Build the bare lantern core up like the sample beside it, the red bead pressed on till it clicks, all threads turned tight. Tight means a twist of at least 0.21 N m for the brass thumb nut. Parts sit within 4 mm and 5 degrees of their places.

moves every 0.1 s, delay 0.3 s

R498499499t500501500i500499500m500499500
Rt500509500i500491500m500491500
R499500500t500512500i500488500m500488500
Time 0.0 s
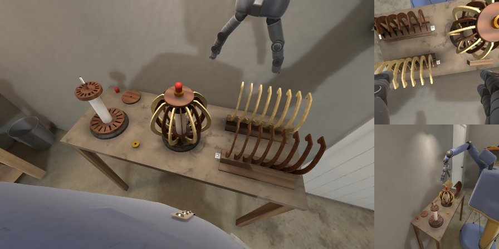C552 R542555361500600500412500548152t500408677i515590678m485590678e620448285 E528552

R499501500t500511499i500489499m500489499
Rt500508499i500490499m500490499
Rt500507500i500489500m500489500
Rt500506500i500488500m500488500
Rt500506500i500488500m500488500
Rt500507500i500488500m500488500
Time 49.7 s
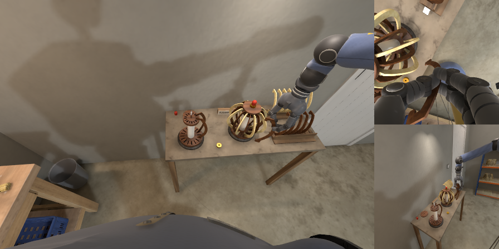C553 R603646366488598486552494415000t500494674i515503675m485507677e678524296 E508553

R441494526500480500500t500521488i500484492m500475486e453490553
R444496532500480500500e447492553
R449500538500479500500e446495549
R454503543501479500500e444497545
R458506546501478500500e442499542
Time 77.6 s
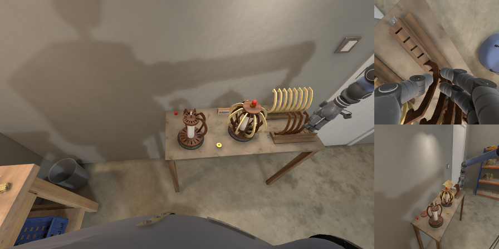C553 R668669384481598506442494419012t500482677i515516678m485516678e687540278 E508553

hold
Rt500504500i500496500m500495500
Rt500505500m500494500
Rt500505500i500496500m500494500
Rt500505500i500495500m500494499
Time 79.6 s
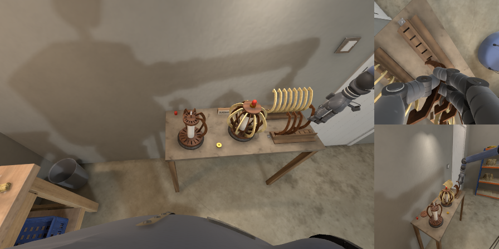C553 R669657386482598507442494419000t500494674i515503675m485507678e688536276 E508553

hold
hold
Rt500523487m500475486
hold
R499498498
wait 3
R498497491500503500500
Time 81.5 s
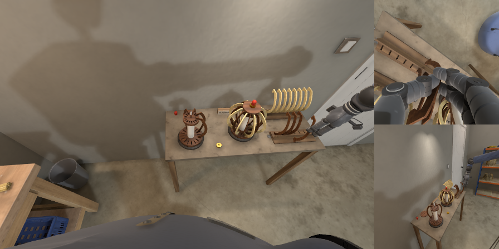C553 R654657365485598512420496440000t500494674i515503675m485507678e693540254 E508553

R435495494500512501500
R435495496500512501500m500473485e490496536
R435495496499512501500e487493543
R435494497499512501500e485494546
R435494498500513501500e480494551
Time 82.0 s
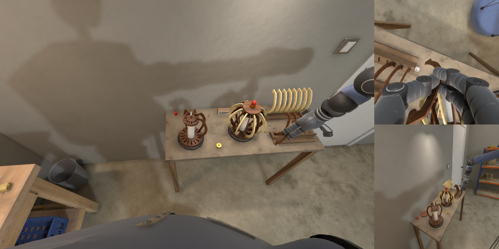C553 R622656360488598515408495461000t500494674i515503675m485507678e692539263 E508553

R435496498500513500500e475495557
R435495500500513500500e471494560
R436495501500513501500e465493561
R437496502500514501500e460494561
R438495502499514501500e455495560
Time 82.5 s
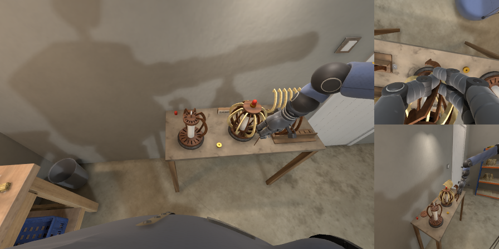C553 R589653359492598517402495483000t500494674i515503675m485507678e682534290 E508553

R438495504499514501500e450495559
R439496505500514501500e445495556
R440496505500514500500
R440495505500514500500
R440495505500515500500e438497545
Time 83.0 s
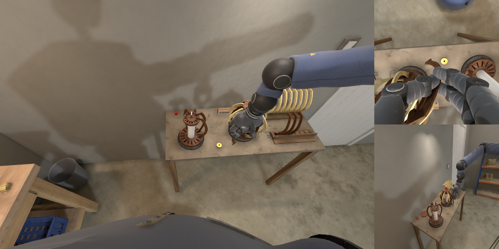C553 R558651360496598518400495508000t500494674i515503675m485507678e659530325 E508553

R439497506500516501500e433497541
R437498508500516501500
R436498511500517500500
R437499514501518500500t500522488m500473484e431502528
R440502518501519500500e434504523
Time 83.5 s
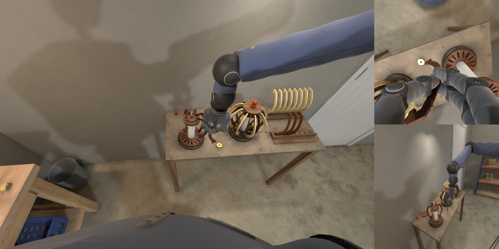C553 R527650364501598518406495535000t500494674i515502675m485507678e625527351 E508553

R444504522500519501500e435491516
R452506526500518501500e438478510
R463508532501517500500e447479506
R475511536501516500500e464498505
R486515538501515501500e481514505
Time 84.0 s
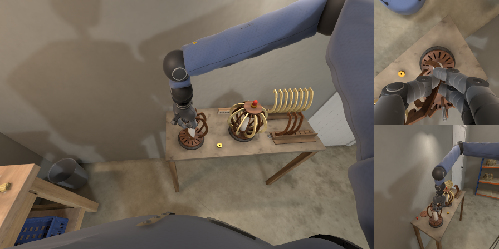C553 R497651372507598517423495563000t500494674i515502675m485507677e589526365 E508553

R496516533501512501500e491519504
R502514522501508501500e497514502
R503509511501504501500e501510501
R501503504e501507501
Rt500521489m500472484
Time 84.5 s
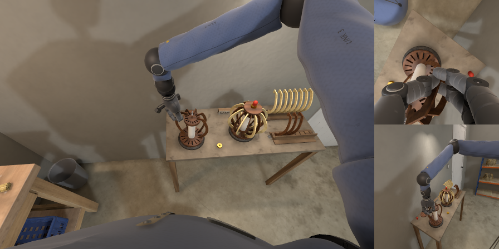C553 R485658390512598514443495582000t500494674i515502675m485507677e570525368 E508553

hold
hold
hold
R500499499
R500500499500501500500
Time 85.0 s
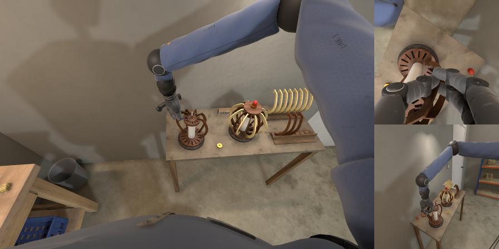C553 R486661394512598514447494584000t500494675i515502675m485507677e570527369 E508553

hold
hold
hold
R498499499500499499500
R497500498500498499500m500472483
R496502498
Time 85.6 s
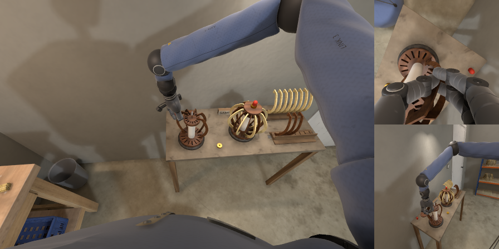C553 R486662394512598514447494585000t500494675i515502675m485507677e570527369 E508553

R497503499500499500500
R499504499
R499504499
R499503499
R500501500
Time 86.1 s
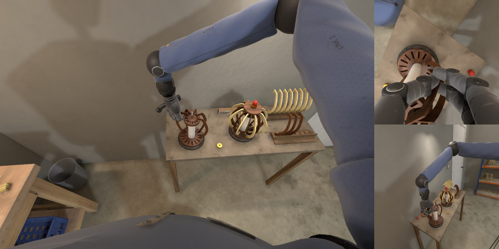C553 R485663393512598514445495584000t500494675i515502675m485507677e569528369 E508553

R500501500
R500502499
R499504499
R499504499
R498504499
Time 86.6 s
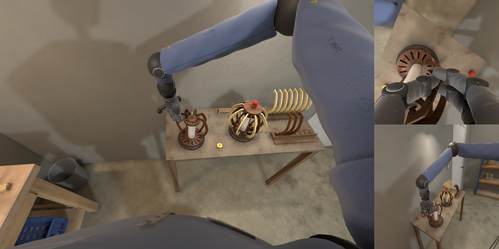C553 R486665394512598514445495584000t500494675i515502675m485507677e569529369 E508553

R499503499
Rt500521489m500471482
hold
hold
R499499499499500500500
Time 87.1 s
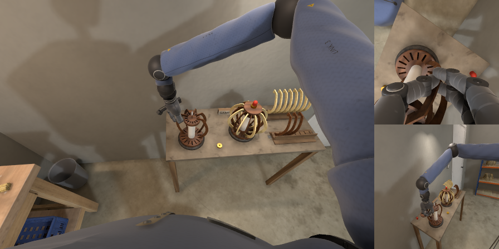C553 R486667394512598514445495584000t500494675i515502675m485507677e569531369 E508553

Rt500517491i500487493m500476486
R499499499500500500500t500507497i500495498m500490496
R499499499t500499500i500501500m500501500
Rt500498500i500502500m500502500
Rt500497500i500503500m500503500
Rt500496500i500504500m500503500
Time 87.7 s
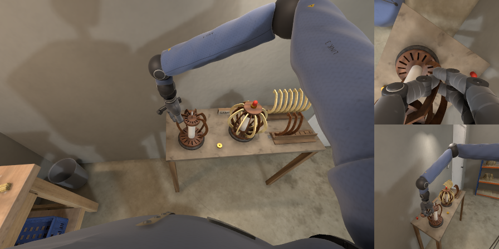C553 R486667394512598513445495584000t500494675i515503675m485507678e569531369 E508553

Ri500503500m500503499
Rt500497500
Rt500499500
Rt500498500i500503501m500502500
Rt500498501i500505502
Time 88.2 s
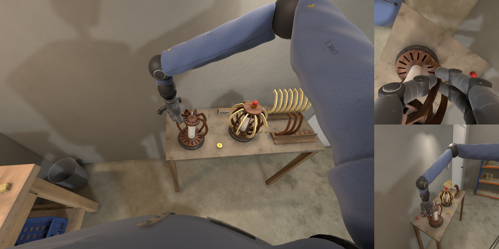C553 R486667394512598514445495584000t500489675i515507675m485512678e569532369 E508553

Rt500497501i500506502m500501501
R499499500m500501501
hold
R498499500t500499501
R492497502i500501501
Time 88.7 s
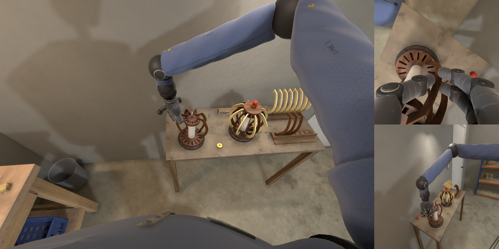C553 R486667394512598514445495584005t500485676i515512677m485514678e569532369 E508553

R484493504
R478491505e481498501
R476490505e479495500
R484487499500498500500
R494484490500495500500
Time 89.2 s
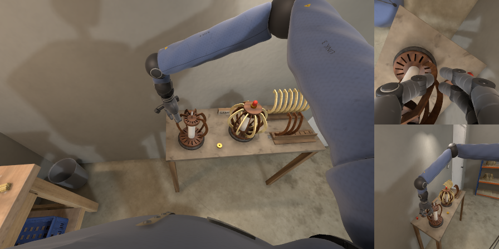C553 R482666395511598514445495584008t500484677i515514678m485515678e567531369 E508553

R508479479500490500500
R519477469500486500500
R533475464500483500500e542476493
R544478463500481500500e552477490
R552483468500481500500e560479486
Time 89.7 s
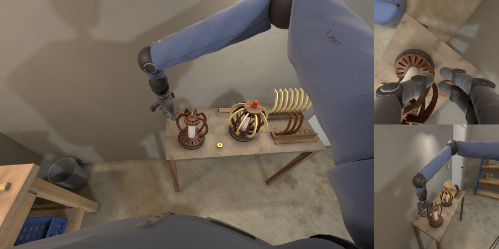C553 R479657391510598515437495578008t500484677i515515678m485515678e564525369 E508553

R557490473499481500500e565486483
R561494480499482500500e570490479
R563497484499482499500
R563499488499483499500
R563501490499483499500t500499500i500501500e575503467
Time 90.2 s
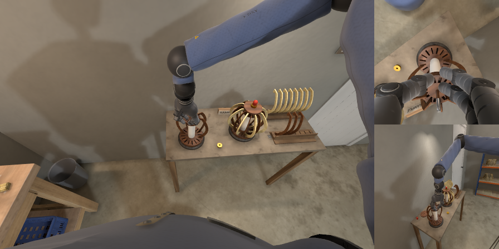C553 R504649375504598518415494552008t500484677i515515678m485515678e591514363 E508553

R564503493500483500500e574504461
R564503495500483500500e573505456
R564503497500484499500e571508452
R563504497500483499500m500501500e568511448
R564504498500483499500e564511444
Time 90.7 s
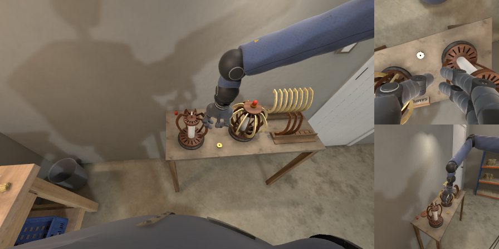C553 R537650370498598519403494523009t500483677i515515678m485515678e628513347 E508553

R563504499500483500500e559510441
R564505499500483500500e553510440
R563504500501483500500t500499500i500501500m500501500
R564504501501483499500
R564505500500483499500e535513446
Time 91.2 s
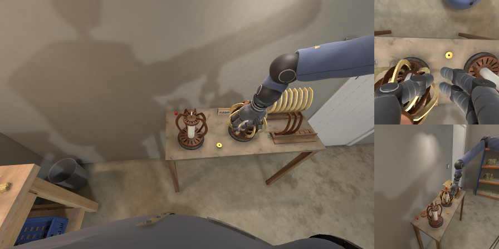C553 R570652369492598517400494492010t500483677i515515678m485515678e661516319 E508553

R563505501500483499500e530514449
R562505502501482500500e528529449
R563506502501482499500e527544449
R565506502500482499500e521537456
R564507503500483499500e513519468
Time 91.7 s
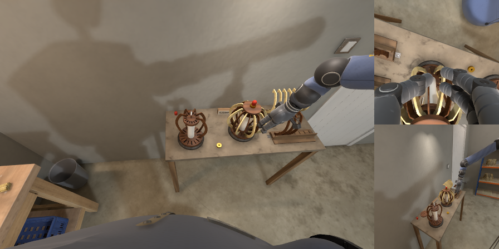C553 R603656370487598514408493462011t500482677i515516678m485516678e681523290 E508553

R562506505500483499500e507507480
R561507506500482499500e504504488
R560508507501482499500e501502495
R553509508501485499500
R543509509500488499500
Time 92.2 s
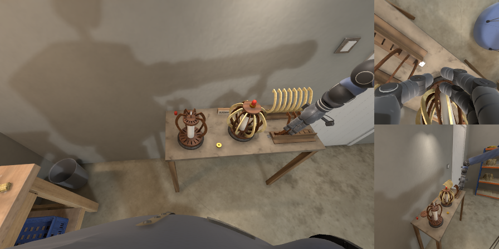C553 R637660372483598510425493435012t500482677i515516678m485516678e690536270 E508553

R527510510500492499500e498511511
R513509510500495499500e497512513
R503506506
hold
hold
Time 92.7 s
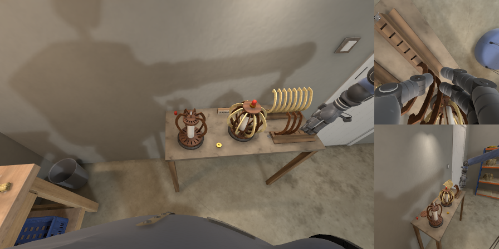C553 R659666376480598506441493419012t500482677i515516678m485516678e690538270 E508553

hold
R499498499
hold
hold
R498498500
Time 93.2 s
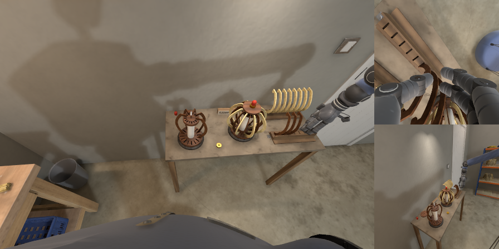C553 R660667378481598506442493419012t500482677i515516678m485516678e689540272 E508553

hold
hold
hold
R499502504501500500500
R498505510
R498505513
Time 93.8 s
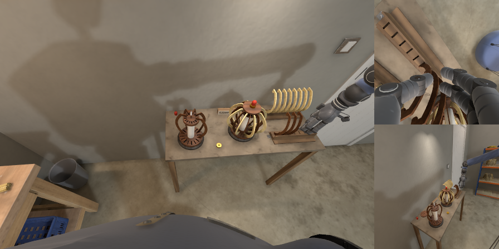C553 R660667378481598506442493419012t500482677i515516678m485516678e689540273 E508553

R499503513501500499500
R499502510
R500501506
R500499503
R500498501
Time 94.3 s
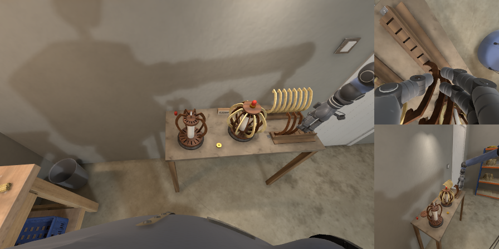C553 R660670383481598507442495419012t500482677i515516678m485516678e688541277 E508553

hold
Rt500505500i500495500m500495500
Rt500506500i500494500m500494500
Rm500494500
Rt500506500i500494500m500494500
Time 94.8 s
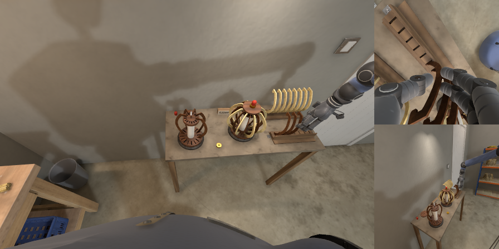C553 R660670385482598507442495419011t500482677i515516678m485516678e687541279 E508553

Rt500504499i500496499m500497499
R499496499t500514493i500489495m500489495
R499493499t500523487i500482491m500481490
R499488499t500527484i500479489m500476488
R499484499t500524486m500477488
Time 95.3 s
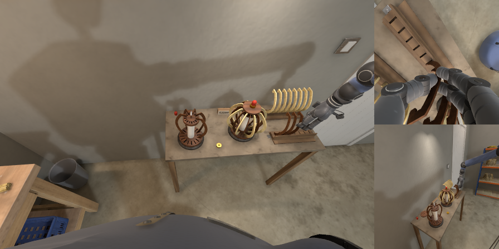C553 R660670385482598507442495419000t500490677i515508678m485509678e687541279 E508553

R499481499m500476488
R499481499
R500482499
R500484499
R499488499
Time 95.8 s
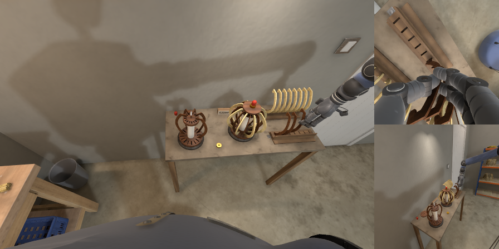C553 R660664385482598507442495419000t500495674i515503675m485508677e688539277 E508553

R498492499
R498495499
hold
hold
hold
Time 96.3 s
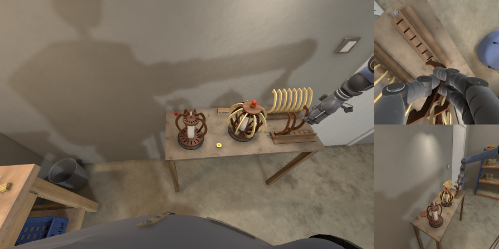C553 R661658385482598507442495419000t500495674i515503675m485508677e688538276 E508553

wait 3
Rm500476487
hold
hold
R498496490500502500500e503499492
R497495480500505500500e506501482
R494495467500509500500e510504468
R489498459500512500500e512507460
R479499459500514501500e510507462
R469498466500513501500e506505473
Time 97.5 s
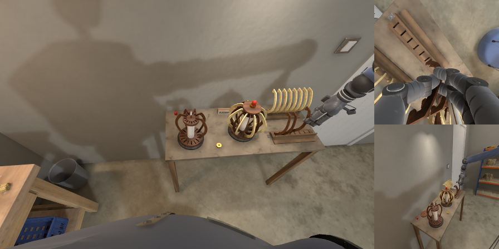C553 R660657380482598508438495422000t500495674i515503675m485508677e689537271 E508553

R455499474499513500500e504506485
R444499480499512500500e500505499
R438498485499511500500e498503510
R436497489500511501500t500523487m500475486e495498519
R435497491500510501500
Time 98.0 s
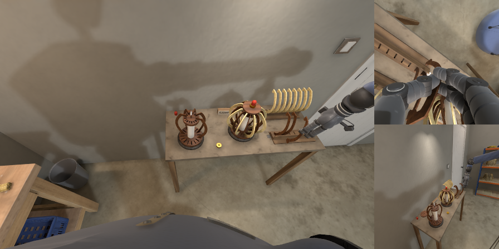C553 R644657363485598512421495439000t500495674i515503675m485508677e693539256 E508553

R434497493499509501500
R434497495499509501500
R434497497500509501500e485495545
R434496498500509500500e481493551
R434495499500509500500e475494557
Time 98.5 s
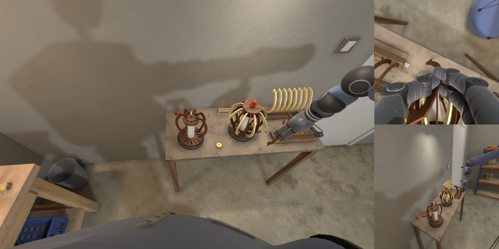C553 R612656358487598514411495455000t500495674i515503675m485507677e691538267 E508553

R434496500499509501500e471498558
R434496501499509501500e467496559
R434496501500509501500e460496561
R434495502500510500500e455496562
R434495503500510500500e451497560
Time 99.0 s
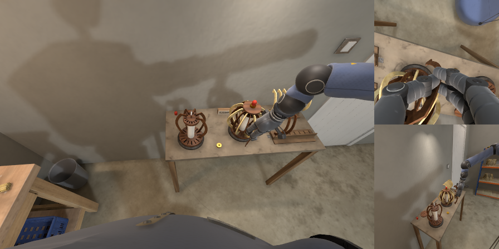C553 R578655358490598515405495470000t500495674i515503675m485507677e679535297 E508553

R434495504500509501500e447497556
R435496505500509501500e445497552
R435496505500509501500e441498549
R435495505500509500500e437497546
R435495506500509500500e433499542
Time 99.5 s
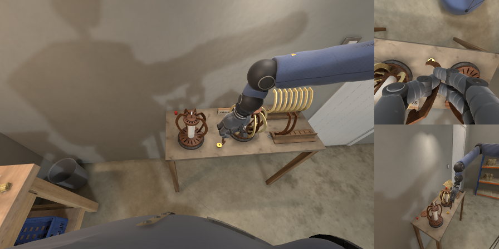C553 R545653360493598517401495487000t500495674i515503675m485507677e654532331 E508553

R435497508500510500500e434501537
R436499510500510501500e435503531
R438504515500510501500
R443507519500510501500e441508521
R454511520500510500500t500522488m500474486e446497516
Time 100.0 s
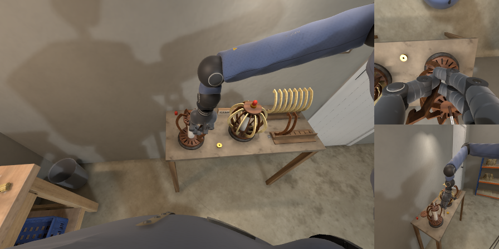C553 R512652364496598517400495505000t500495674i515503675m485507677e619530355 E508553

R466513519501508500500e459491510
R482511516501505501500
R494509510
R500504505
hold
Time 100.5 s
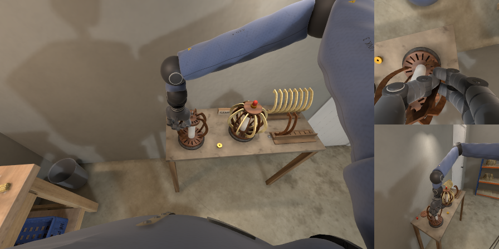C553 R489657374499599517402495521000t500494675i515503675m485507677e588529366 E508553

hold
hold
hold
hold
R500499499500501499500
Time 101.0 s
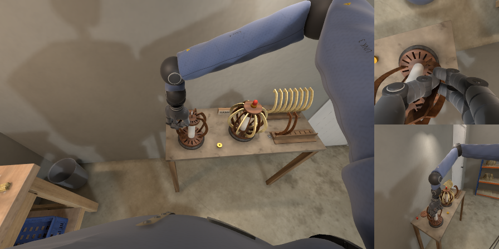C553 R488659376498598517403494522000t500494675i515502675m485507677e587530366 E508553

R500500499
hold
Rm500474485
hold
hold
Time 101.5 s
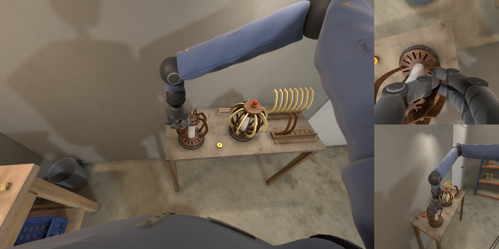C553 R488659377499598517403495523000t500494675i515502675m485507677e586530367 E508553

R499500499
R498502500500499500500
R498504501
R498505501500499500500
R498504500
R498504499
R499504499
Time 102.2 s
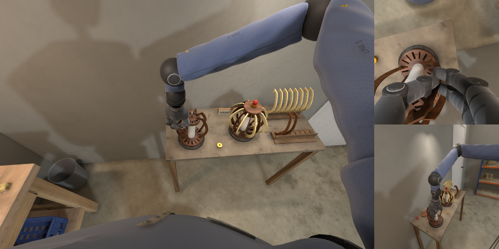C553 R488661377499599517403495522000t500494675i515502675m485507677e586531367 E508553

R499503499
R499501499
R499501499
R499503500
R499504500
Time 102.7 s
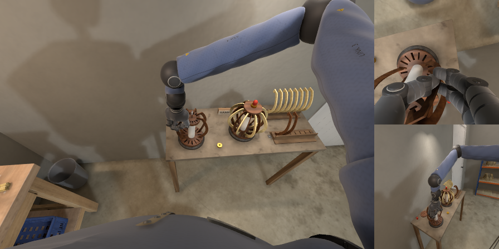C553 R488663377499599517403495522000t500494675i515502675m485507677e586534367 E508553

R498504499
R498504498
R499503499t500522488m500473484
R499501499
hold
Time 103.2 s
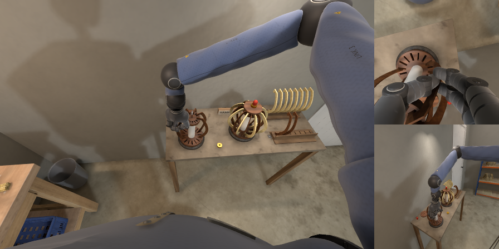C553 R488665377499599517403495522000t500494675i515502675m485507677e586535367 E508553

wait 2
Rt500513494i500489495m500483492
Rt500502499i500498499m500497499
Rt500499500i500501500m500501500
Rt500498500i500502500m500502500
R499500500t500497499i500503499m500503499
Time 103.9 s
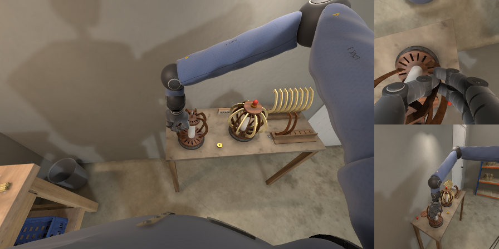C553 R488666377499598517403495522000t500494675i515503676m485507677e586536367 E508553

Rt500495500i500506500m500504499
Rt500493501i500507501m500504500
Rt500493502i500507502m500504501
Rt500496502m500502501
Rt500499501i500503501
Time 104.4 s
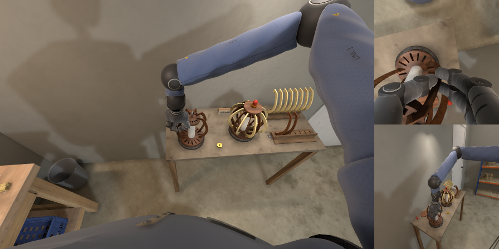C553 R488666377499599517403495522000t500489675i515508676m485512677e586536367 E508553

Ri500502501
hold
R496498498
R489495495
R482493491e482496503
R478491489
R481490487500499499500
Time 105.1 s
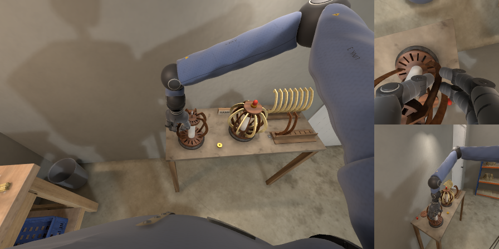C553 R488666377499599517403495522008t500484677i515514678m485515678e585536367 E508553

R492491487500497500500
R507492487500496500500
R524492486500493500500
R538492485500491500500e542491491
R551493487500489500500e556491486
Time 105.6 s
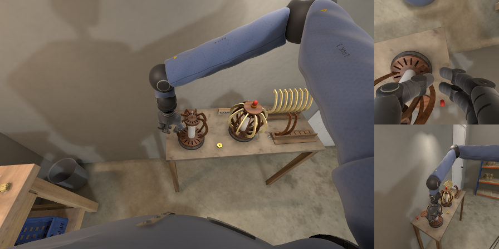C553 R480663372499598517402496520008t500484677i515514678m485515678e578534369 E508553

R558494490500488500500e567493480
R561496494499488500500e571496475
R561498497499488500500e573498470
R561497499500488499500e570498467
R561499499500489499500e571500462
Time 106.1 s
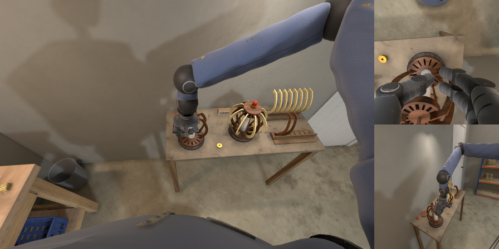C553 R501660366496598518400495503008t500484677i515514678m485515678e601530363 E508553

R561498499500489500500e568500457
R561498500500489500500t500499500i500501500e566501453
R562498500500488500500e563501449
R562498500500489500500e561502445
R562499500500489499500e555503445
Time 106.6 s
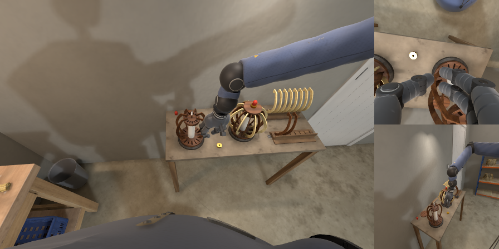C553 R533659365492598516402495482008t500484677i515514678m485515678e636528344 E508553

R561498501501489499500t500499500i500501500m500501500e551503443
R561498501501489500500e544503443
R561499502500489500500
R561499503500489500500
R561499503500489499500i500501500m500501500
